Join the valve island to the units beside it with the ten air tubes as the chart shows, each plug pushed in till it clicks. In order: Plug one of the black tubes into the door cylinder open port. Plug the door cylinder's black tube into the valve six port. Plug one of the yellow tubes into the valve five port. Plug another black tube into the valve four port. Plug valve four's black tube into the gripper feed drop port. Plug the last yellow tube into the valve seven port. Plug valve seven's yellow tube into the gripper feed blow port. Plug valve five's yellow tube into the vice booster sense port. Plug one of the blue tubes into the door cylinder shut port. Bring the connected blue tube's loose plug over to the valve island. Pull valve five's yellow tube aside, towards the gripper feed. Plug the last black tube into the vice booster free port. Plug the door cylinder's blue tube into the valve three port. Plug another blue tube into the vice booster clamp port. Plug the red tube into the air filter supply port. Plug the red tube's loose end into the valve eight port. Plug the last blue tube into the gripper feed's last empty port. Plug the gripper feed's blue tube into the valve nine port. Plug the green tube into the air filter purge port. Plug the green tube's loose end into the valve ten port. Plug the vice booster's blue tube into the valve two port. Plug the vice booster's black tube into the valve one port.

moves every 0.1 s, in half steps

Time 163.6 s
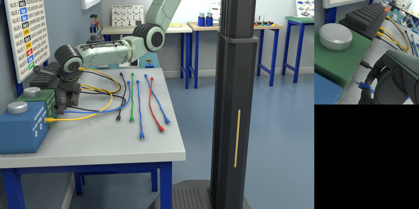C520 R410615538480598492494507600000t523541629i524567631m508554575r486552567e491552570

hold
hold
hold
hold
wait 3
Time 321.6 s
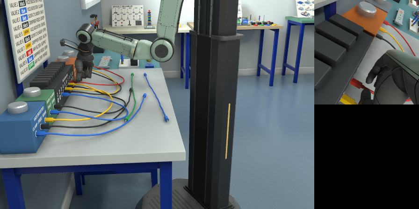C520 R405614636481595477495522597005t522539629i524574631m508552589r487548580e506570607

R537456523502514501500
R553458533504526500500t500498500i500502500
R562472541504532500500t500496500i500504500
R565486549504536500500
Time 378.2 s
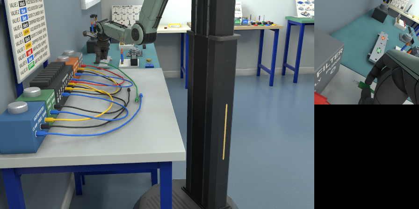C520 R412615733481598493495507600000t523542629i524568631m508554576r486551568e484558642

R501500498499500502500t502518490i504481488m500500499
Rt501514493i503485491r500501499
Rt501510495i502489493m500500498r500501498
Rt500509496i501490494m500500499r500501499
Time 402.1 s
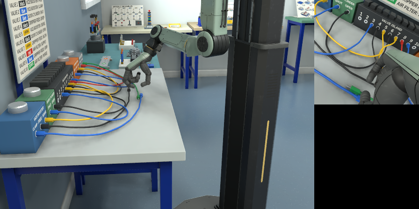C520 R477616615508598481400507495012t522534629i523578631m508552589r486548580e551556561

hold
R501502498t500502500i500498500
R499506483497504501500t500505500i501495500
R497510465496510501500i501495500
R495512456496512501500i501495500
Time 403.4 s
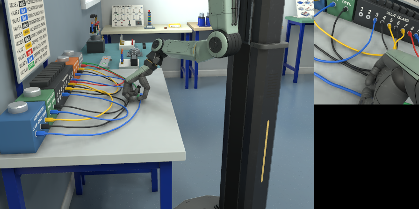C520 R475627598504596473401508512000t522542628i525568630m508552588r486548579e559555552

R500504500t500495500i499507500m500501500r501500500
Rt500492501i499511501m500500502r500500502
Ri499511501m500500502
Rt500496501i499508501
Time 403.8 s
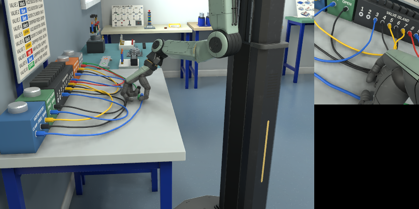C520 R475627598504596473401507511010t522535628i524578630m508552589r486548580e559555552

R501500503t500498501i499505501
R502500513
R503500524i499502500
R505500531
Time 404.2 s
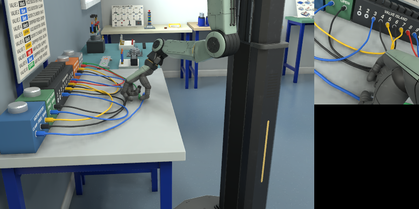C520 R476627602504596473401507511014t522534629i523581631m508552590r486548580e558555553

R504500533i499500500
R504500533
R505500531500500500500i500498500
R505500529i500497500
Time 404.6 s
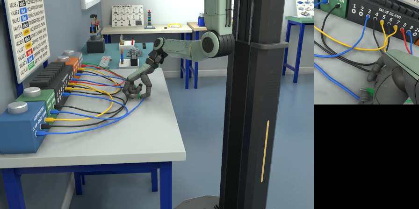C520 R477627609503596473401507512013t522534629i523581631m508552590r486548580e554555556

R505500525
R504500514
hold
hold
Rt499501500i500498500
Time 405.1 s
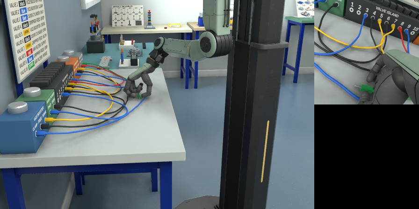C520 R477627611504596473401507512012t523534629i523579631m508552590r486548580e553556558

Rt500504500i501494500
hold
Rt500504500i501494500
Ri501494500
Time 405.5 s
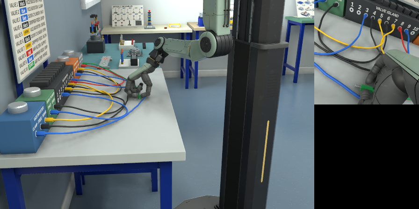C520 R477627611504596473401507512005t523538629i524572631m508552590r486548580e553556558

Ri500494500
Rt499502500i500494500
Rt499499499i500498499
Rt500503499i501496498m500500499r500500499
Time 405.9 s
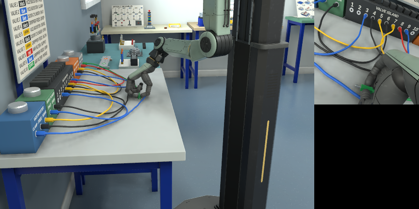C520 R477627611504596473401507512003t522538629i524568632m508552590r486548580e553556558

Rt500505498i501494497m500500496r500500496
R500498500
R500484500t500506498m500500496r500500496
R498470499i501495498m500500496r500500497
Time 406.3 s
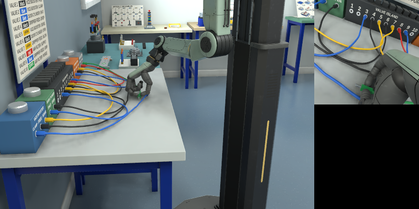C520 R477625611504596473401507512002t522539629i525566631m508552585r486548576e553556558

R500456500t500504498i501496498m500500496r500500497
R500450500m500500496r500501497
R500466500m500501497
Rt500504498r500501498
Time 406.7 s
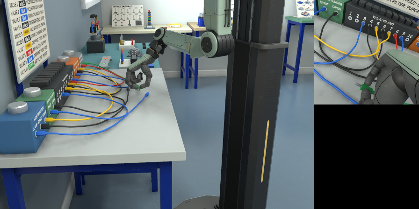C520 R477616611504596473401507512001t522539629i525566631m508553580r486549572e554556557

Rm500501498r500501498
Rt500503499m500500499r500501499
Rm500500501
hold
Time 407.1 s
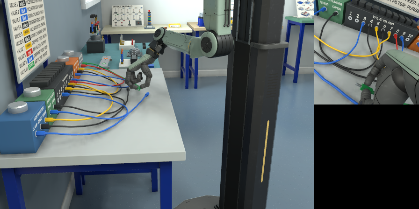C520 R477617611504596473401507512002t522539629i525566631m508553580r486550571e554556557

R498494499500502500500t501504499r500500501
R489472507501508498500t501507497i501493496
R482444515501516498500t501510496i501490495m500500498r500500499
R477422520503524497500t501511495i502489494m500500497r500501497
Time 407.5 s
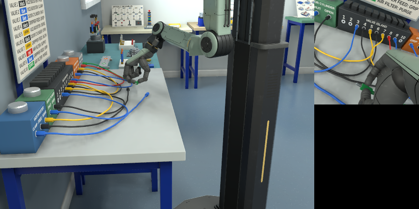C520 R475610613503596473402508518001t522540629i525566631m508553580r486550571e553556557

R472412522503532497500t502513494i503487493m500500497
R469408524501536496500t502514493i503486491m500500498r500501498
R469408524500536494500t501516493i501485491
R463410528502536494500t501516492i499485490
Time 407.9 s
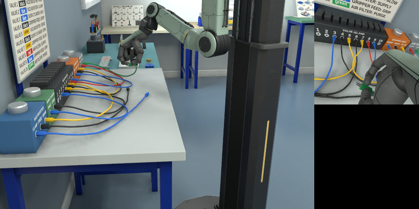C520 R468588619499597475412511546000t522540629i527566632m508553577r486551568e552556561

R457416534502536494500t502517492i501484490
R447436546500536494500i501483489m500500501r500500501
R435456557499536496500t503518491
R427474562499536496500i504482488
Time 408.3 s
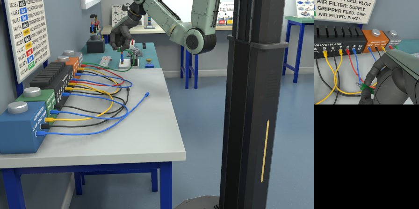C520 R455575630496597475428514568000t522540629i526566632m508553578r486551569e540555572

R426486564499536496500
R426498566499536496500t503519490i503481487m500500499r500500499
R426508564502536494500
R428524561502536494500t504520489i505480485
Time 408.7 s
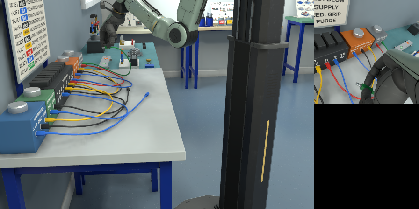C520 R438576644494597476450518585000t522541629i525566632m508553577r486551568e525551584

R430542555499536496500
R443566540499536496500
R458584526501536496500
R467594517501536498500
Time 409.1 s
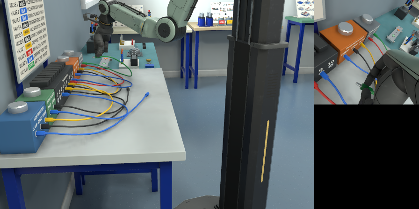C520 R426591652491597476476521595000t522540629i524566632m508553577r486551568e513546589

R471598512499536497500t503521489i505479485m500501499r500500499
R476592509499532497500
R479584508501528498500
R483570507501518498500
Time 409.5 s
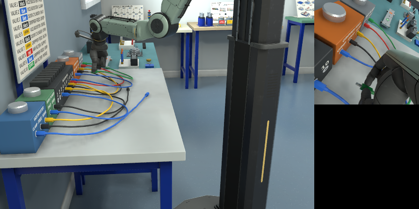C520 R421610655488596477499523597001t522540629i524566632m508554576r486551567e506542592

R488554505500508500500
R495530503
R500510500
Rt503519490i504480486
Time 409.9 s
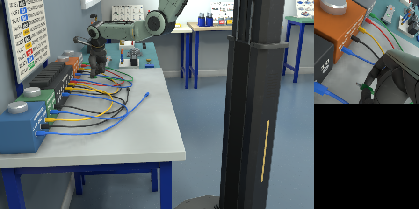C520 R419615655487596477501523597001t522540629i524566632m508554576r486551567e503540593

Rt503515493i504484489m500500499r500501499
Rt502510495i503488492m500500498
Ri502489492m500500499
hold
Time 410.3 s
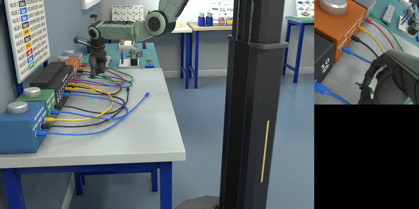C520 R419615655487596477500523597001t523540629i526566632m508554575r486552566e503541593

Ri499489493
hold
hold
hold
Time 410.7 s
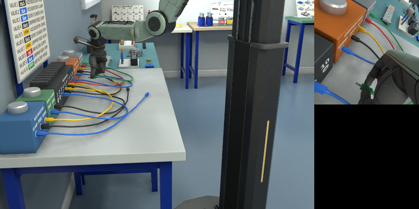C520 R419615655487596477500523597001t523540629i525566632m508554575r486552566e503541593

hold
hold
hold
R477500499501498503500
R454500498501494504500
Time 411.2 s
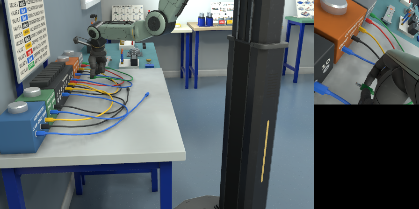C520 R418615655486596477500523597001t523540629i525566632m508554575r486552566e502540593

R444500498499494504500t501511495i502488493m500500501r500499501
R444500498501494504500t501513494i503486491
R453498497501494504500t502516493i504484490
R465498497501496504500t502518491i504483488
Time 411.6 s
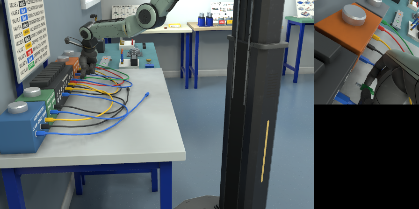C520 R406615655485596476494523597001t523540629i525566632m508554576r486551567e493533597

R479498500t502520490i504481487
Rt503521488i505479485
Rt502518491i504482488
Rt501513494i503486491m500500498r500501499
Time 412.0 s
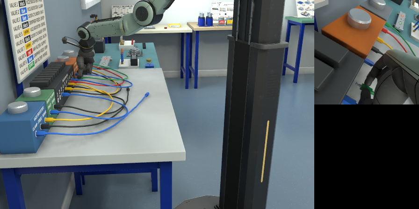C520 R403615655484596476493523597001t523540630i525566632m508554576r486551567e491531597

Rt501510495i503489493m500500499
R496500499
R490498499i502489493m500500501
R487498500
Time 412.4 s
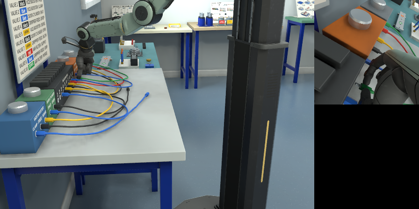C520 R402615654483596476493523597001t523540630i529565632m508554574r486552566e490530598

R488500498
R488500498
R488498498
R492500499
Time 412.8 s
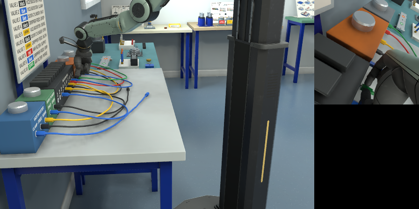C520 R400615654484596476493523597001t522540629i525566631m508554575r486552566e487528599

Rt502513494i503487492r500499501
R494498498t502515493i503485491
Rt503517492i504484489
R494498498t503520490i504481487
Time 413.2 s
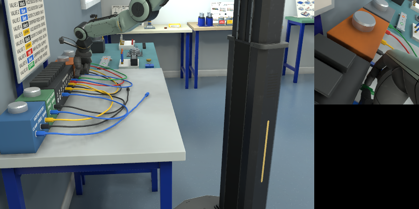C520 R399615654484596477493523597001t522540629i525566632m508554575r486551567e487527599

R490498497t504522489i505479485
R486498498t503517492i504484489
R486498498t501506498i501494497
Rt500499500i500501500
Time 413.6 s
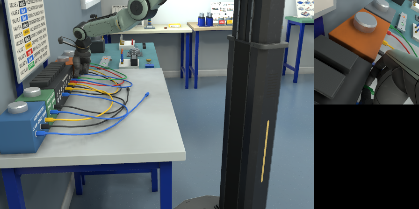C520 R398615654484596476494523597001t522540629i525566632m508554575r486551567e485526599

hold
Rt501498500
R499502497t500498500i500501500
R502500501t500496500i499503500
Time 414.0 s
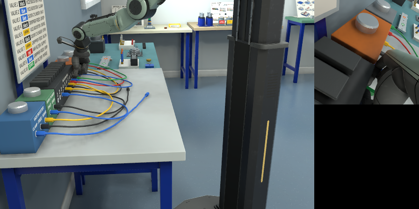C520 R397615654484596477493523597003t522538629i524567632m508554575r486551567e484525599

Rt500494500i499509499m500499504r500499503
Rt500496499i499510498m500498508r500497507
Rt500499499i499506499m500498509r500497508
R502500501t500502500i500501500m500499509r500498508
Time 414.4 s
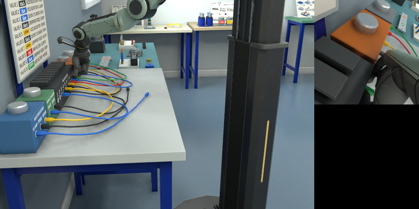C520 R398615654484596476493523597012t522534629i523577630m508552582r486549573e485525599

R513502500499500502500t500503500m500500506r500500505
R527504500499502502500i500499500m500500504r500500504
R536504499499504502500
R532504498m500500501
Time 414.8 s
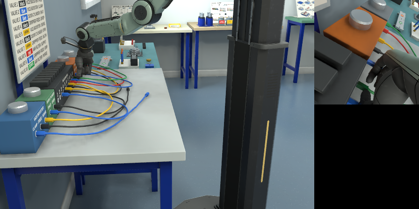C520 R402615654482596477494523597008t522536629i523576631m508552589r486548579e491531597

R519502500500502500500
hold
hold
Rt500501500i500498500
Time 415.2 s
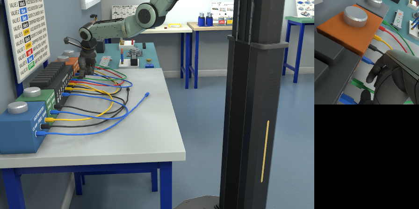C520 R405616654482596477495523597008t522537629i523576631m508552589r486548580e493533596

Rt501504500i501495500
hold
R501500498t500503500i500495500
Rt500502500i500495500
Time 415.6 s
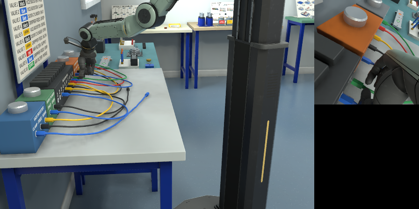C520 R405616654482596477495523597002t522540629i524571631m508552589r486548580e493533596

Rt500502500i501495500
Rt500503500i501495500
Rt500504500i501495500
Rt500504500i500496500
